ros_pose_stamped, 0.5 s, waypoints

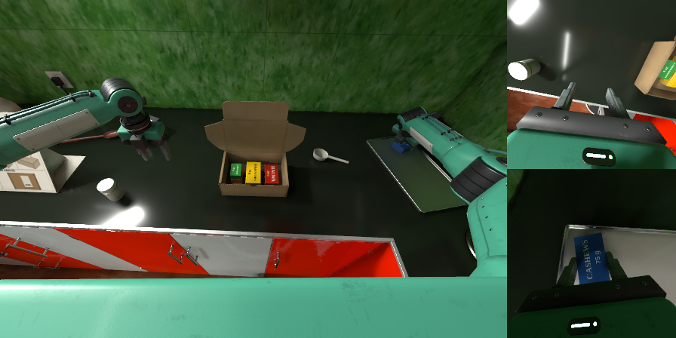R 754 -691 35, 24 -51 -83, -91 -42 0, 54. L 546 307 189, 0 0 -100, 0 -100 0, 60. Base. Head 0 52. Camera 132 -1 652, 61 0 -79, -1 -100 0
right_pose: {position: {x: 0.7542, y: -0.6907, z: 0.0351}, orientation: {x: 0.805, y: -0.516, z: 0.248, w: 0.156}}
right_gripper: {position: 0.0544}
left_pose: {position: {x: 0.5465, y: 0.3075, z: 0.1889}, orientation: {x: -1.000, y: -0.002, z: 0.000, w: 0.002}}
left_gripper: {position: 0.0598}
base: {forward: 0.0000, left: 0.0000, turn_left: 0.000}
head: {pan: -0.005, tilt: 0.905}

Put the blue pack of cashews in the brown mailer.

right_pose: {position: {x: 0.7397, y: -0.6642, z: 0.1290}, orientation: {x: 0.830, y: -0.473, z: 0.257, w: 0.143}}
right_gripper: {position: 0.0519}
left_pose: {position: {x: 0.5463, y: 0.3076, z: 0.1891}, orientation: {x: -1.000, y: -0.002, z: 0.000, w: 0.002}}
base: {forward: -0.0001, left: 0.0000, turn_left: 0.000}
